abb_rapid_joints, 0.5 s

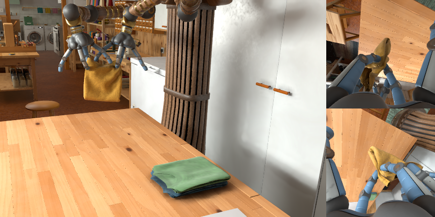R joints -4 85 -84 60 97 -93 -86, 686 210 1151, -23 10 -97, -83 49 25, 195, tips 0 -142 158, 12 0 176, 0 120 173, -11 0 175. L joints 59 109 -104 142 73 -67 55, 525 230 1152, 28 3 -96, -81 54 -22, 195, tips 0 151 152, 13 0 178, 0 -121 173, -10 0 176. Torso joints 473. Base. Camera 1270 1852 1440, -52 -81 -28, -84 53 3
T_ROB_R: MoveAbsJ [-3.8,84.9,-84.1,60.0,96.9,-93.2,-85.6], vmax, fine, tool0;
T_ROB_R: g_MoveTo 195.4;
T_ROB_R: Set_thumb [0.0,-141.8,158.0];
T_ROB_R: Set_index [12.0,0.3,176.4];
T_ROB_R: Set_middle [0.0,120.3,173.4];
T_ROB_R: Set_ring [-11.4,-0.4,174.9];
T_ROB_L: MoveAbsJ [59.3,109.0,-103.6,141.9,73.3,-66.6,54.7], vmax, fine, tool0;
T_ROB_L: g_MoveTo 195.4;
T_ROB_L: Set_thumb [0.0,151.2,152.0];
T_ROB_L: Set_index [12.6,0.4,177.6];
T_ROB_L: Set_middle [-0.2,-120.6,173.5];
T_ROB_L: Set_ring [-10.5,-0.4,176.2];
Set_torso [473.2];
Set_base [0.0,0.0,0.0];

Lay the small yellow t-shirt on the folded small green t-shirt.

T_ROB_R: MoveAbsJ [-0.4,84.2,-83.7,64.9,96.4,-92.2,-78.4], vmax, fine, tool0;
T_ROB_R: Set_thumb [0.0,-141.6,158.1];
T_ROB_R: Set_index [-1.1,0.3,168.4];
T_ROB_R: Set_ring [0.4,-0.4,167.5];
T_ROB_L: MoveAbsJ [61.1,109.1,-103.6,142.0,73.6,-64.3,47.2], vmax, fine, tool0;
T_ROB_L: Set_thumb [0.0,151.1,152.1];
T_ROB_L: Set_index [-0.4,0.4,169.7];
T_ROB_L: Set_middle [-0.2,-120.9,173.3];
T_ROB_L: Set_ring [1.6,-0.1,168.9];
Set_base [0.0,-0.2,0.0];
